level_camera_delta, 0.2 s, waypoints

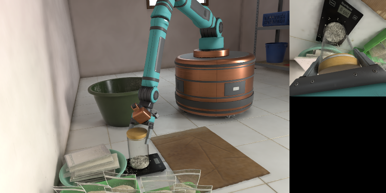R -68 489 937, -29 87 -39, 80 -1 -61, 98. Camera 648, -2 28 96, 100 7 0

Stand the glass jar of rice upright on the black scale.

R500501500500500500511
